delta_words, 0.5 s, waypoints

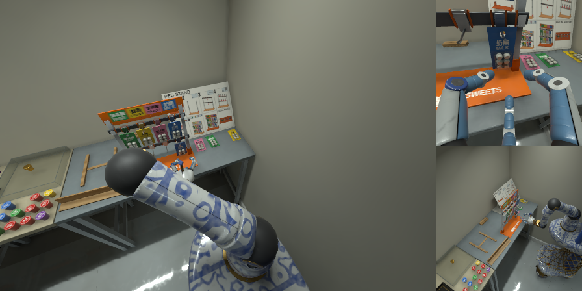R -171 663 473, -15 29 94, 89 46 0, 59, tips 0 -38 147, 32 18 147, -32 19 146. Base. Head -22 48. Camera 739, 0 74 67, 100 0 0

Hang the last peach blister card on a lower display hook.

R right 94 down 13 away 71 tipnear 34 ccw 2 tipright 7 close 1t500500500i500500500m500500500 B500500500
